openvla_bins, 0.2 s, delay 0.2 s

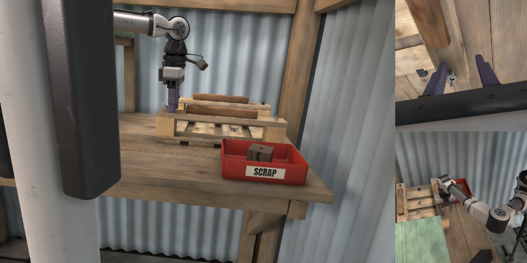R -74 -76 789, -6 95 30, -8 30 -95, 50. Base. Camera 1091, 7 -95 -30

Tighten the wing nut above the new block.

110 127 126 128 128 128 115 128 128 128
